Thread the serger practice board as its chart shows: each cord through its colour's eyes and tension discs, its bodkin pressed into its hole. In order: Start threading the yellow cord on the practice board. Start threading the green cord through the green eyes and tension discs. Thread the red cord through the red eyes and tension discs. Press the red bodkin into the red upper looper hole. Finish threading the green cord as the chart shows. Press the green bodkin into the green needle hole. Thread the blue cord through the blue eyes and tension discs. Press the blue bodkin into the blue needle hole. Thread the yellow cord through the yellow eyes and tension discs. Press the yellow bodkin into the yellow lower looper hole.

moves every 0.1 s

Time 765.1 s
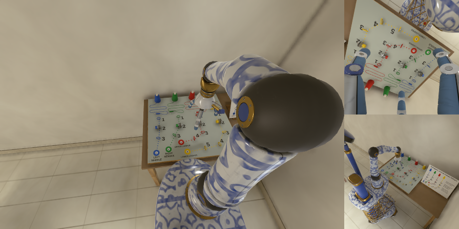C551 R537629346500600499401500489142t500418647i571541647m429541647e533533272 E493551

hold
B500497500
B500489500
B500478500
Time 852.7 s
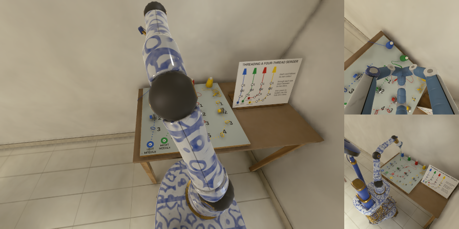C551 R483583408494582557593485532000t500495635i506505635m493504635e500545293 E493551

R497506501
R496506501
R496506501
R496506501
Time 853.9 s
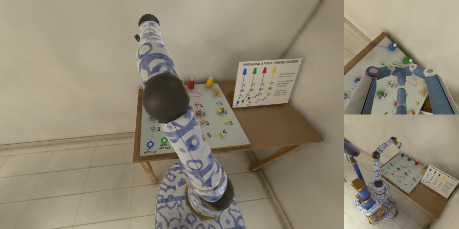C551 R477591409494582557594485532000t500495635i506505635m493504635e496547294 E493551

R493503500
R493502500
R493502500
R493502500e493504500
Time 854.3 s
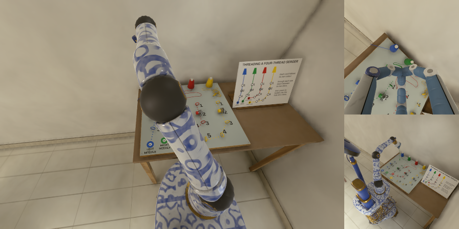C551 R473592409494582557593485532000t500495635i506505635m493504635e495548294 E493551

R493502500
R493503501
R493504501
R494504500
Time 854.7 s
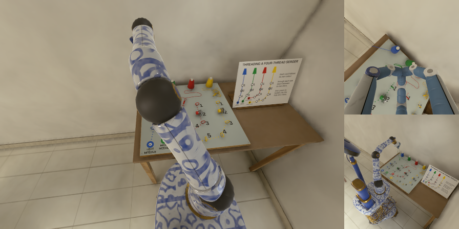C551 R471593410494582557593485532000t500495635i506505635m493504635e492550295 E493551

R494503500
R494504500
R494504501
R494504501
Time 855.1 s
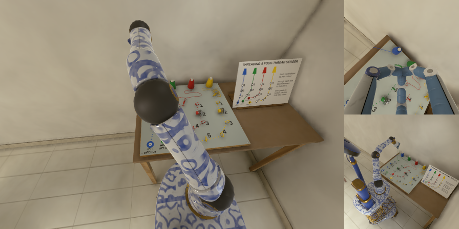C551 R468595410494582557594485532000t500495635i506505635m493504635e491551295 E493551

R495504501
R495504500
R497502500i492494493
hold
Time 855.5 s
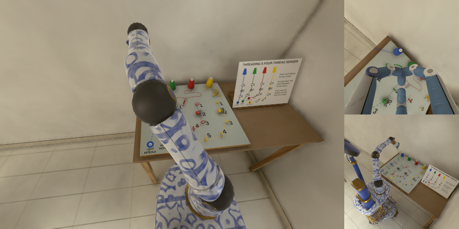C551 R466597410494582557593485532000t500495635i506505635m493504635e490552296 E493551

hold
hold
hold
hold
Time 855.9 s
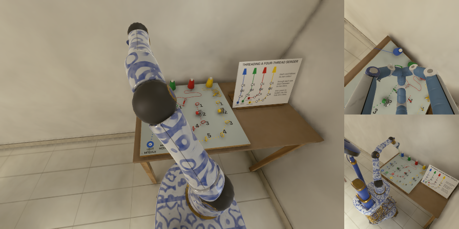C551 R466597410494582557593485532000t500495635i506505635m493504635e490552296 E493551

R501500500
hold
hold
hold
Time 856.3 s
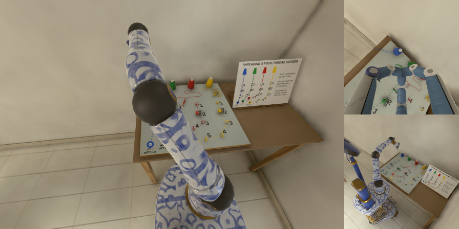C551 R466597410494582557593485532000t500495635i506505635m493504635e490552296 E493551

hold
hold
hold
hold
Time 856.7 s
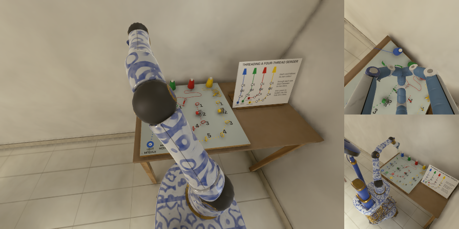C551 R466597410494582557593485532000t500495635i506505635m493504635e490552296 E493551

hold
hold
hold
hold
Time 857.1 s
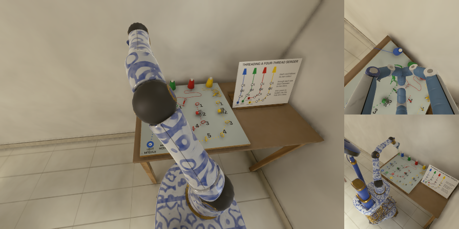C551 R466597410494582557593485532000t500495635i506505635m493504635e490552296 E493551

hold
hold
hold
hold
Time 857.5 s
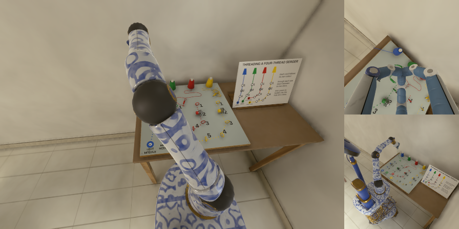C551 R466597410494582557593485532000t500495635i506505635m493504635e490552296 E493551

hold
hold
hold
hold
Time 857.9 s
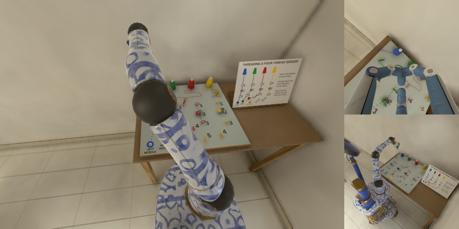C551 R466597410494582557593485532000t500495635i506505635m493504635e490552296 E493551

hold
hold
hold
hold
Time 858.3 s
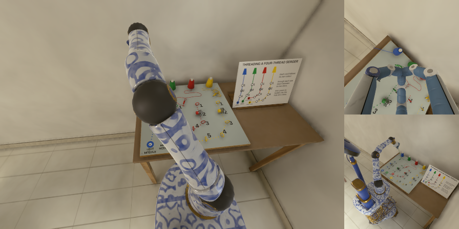C551 R466597410494582557593485532000t500495635i506505635m493504635e490552296 E493551

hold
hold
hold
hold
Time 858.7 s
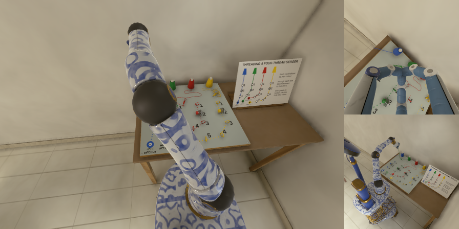C551 R466597410494582557593485532000t500495635i506505635m493504635e490552296 E493551

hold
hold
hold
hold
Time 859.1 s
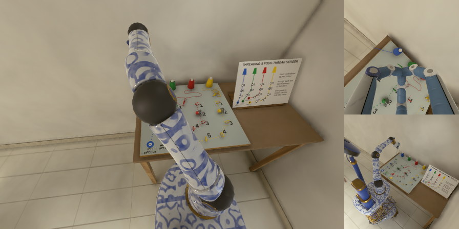C551 R466597410494582557593485532000t500495635i506505635m493504635e490552296 E493551

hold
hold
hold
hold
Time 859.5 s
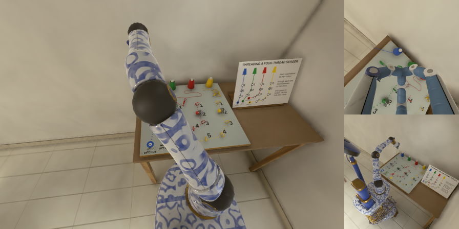C551 R466597410494582557593485532000t500495635i506505635m493504635e490552296 E493551

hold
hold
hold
R500498500
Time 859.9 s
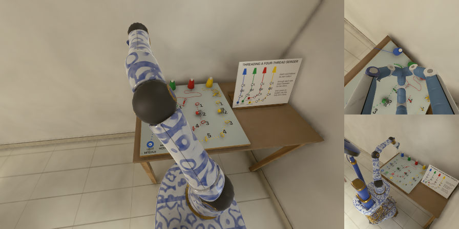C551 R466597410494582557593485532000t500495635i506505635m493504635e490552296 E493551

R501492499
R503486499
R505481499
R507480499
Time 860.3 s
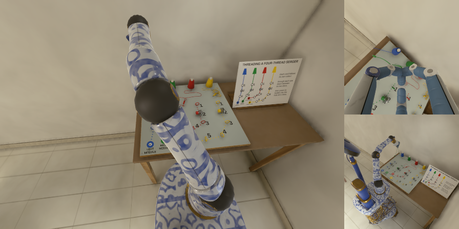C551 R468590410494582557594485532000t500495635i506505635m493504635e491551296 E493551

R509480499
R511480499
R513483498
R514485498
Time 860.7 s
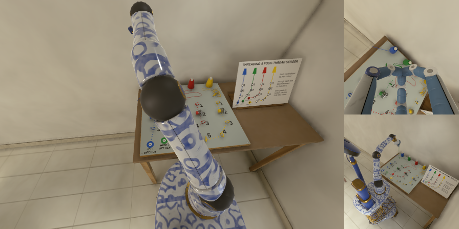C551 R473582409493582557594485532000t500495635i506505635m493504635e494549296 E493551

R514488499
R513491499
R511494499
R508496499
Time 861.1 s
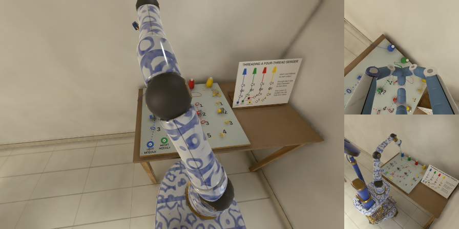C551 R478579408493582557594485532000t500495635i506505635m493504635e497547296 E493551

R504498500
hold
hold
hold
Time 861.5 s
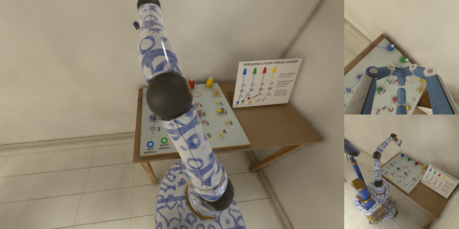C551 R479578408494582557594485532000t500495635i506505635m493504635e498547296 E493551

hold
hold
hold
hold
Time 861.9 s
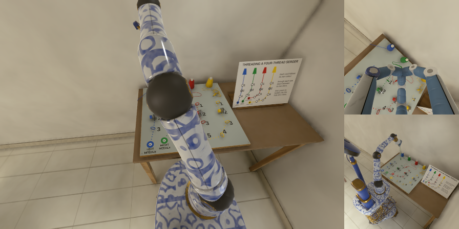C551 R479578408494582557594485532000t500495635i506505635m493504635e498547296 E493551

hold
hold
hold
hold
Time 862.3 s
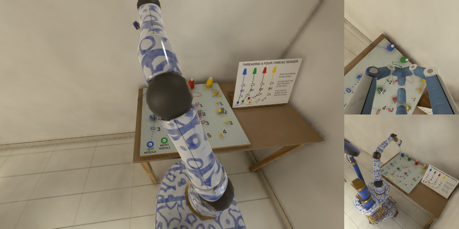C551 R479578408494582557594485532000t500495635i506505635m493504635e498547296 E493551

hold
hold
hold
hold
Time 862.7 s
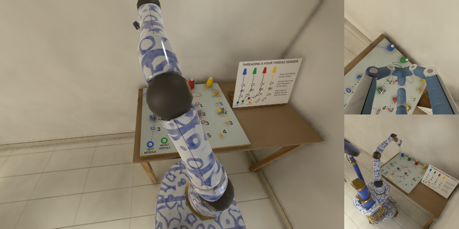C551 R479578408494582557594485532000t500495635i506505635m493504635e498547296 E493551

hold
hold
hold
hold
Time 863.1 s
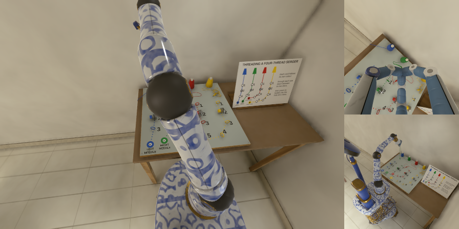C551 R479578408494582557594485532000t500495635i506505635m493504635e498547296 E493551

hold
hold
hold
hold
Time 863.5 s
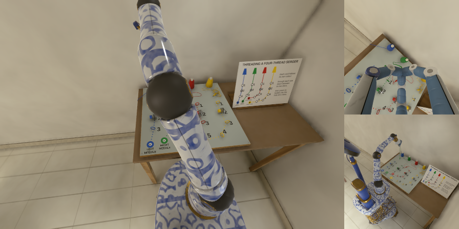C551 R479578408494582557594485532000t500495635i506505635m493504635e498547296 E493551

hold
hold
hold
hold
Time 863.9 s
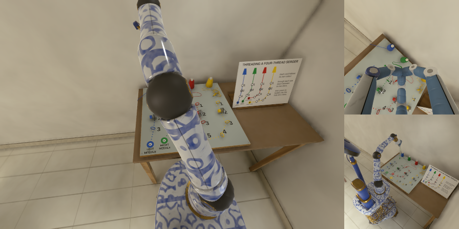C551 R479578408494582557594485532000t500495635i506505635m493504635e498547296 E493551

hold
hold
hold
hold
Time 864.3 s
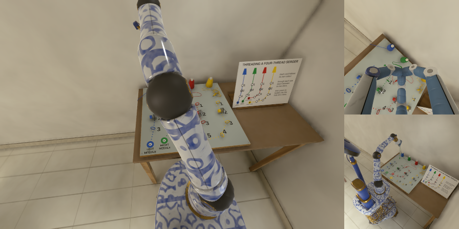C551 R479578408494582557594485532000t500495635i506505635m493504635e498547296 E493551

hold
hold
R502501500
R505502501
